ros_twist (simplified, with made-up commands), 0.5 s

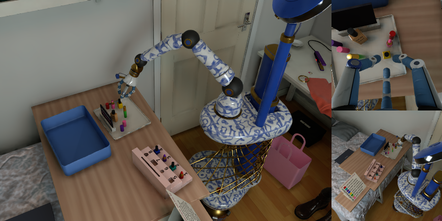R 607 -313 103, 50 4 -87, -36 -90 -25, 32, tips 0 -24 146, 21 12 147, -21 12 146. Base. Camera 796 1110 1326, -22 -69 -69, -95 30 2

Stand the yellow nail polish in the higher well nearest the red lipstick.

twist: {linear: {x: 0.010, y: 0.001, z: -0.016}, angular: {x: 0.00, y: 0.00, z: 0.00}}
gripper: {position: 0.031}
thumb: {thumb_x: 0.000, thumb_y: 0.002, thumb_z: 0.000}
index: {index_x: 0.000, index_y: 0.000, index_z: 0.000}
middle: {middle_x: 0.000, middle_y: 0.000, middle_z: 0.000}
cmd_vel: {linear: {x: 0.000, y: 0.000}, angular: {z: 0.000}}
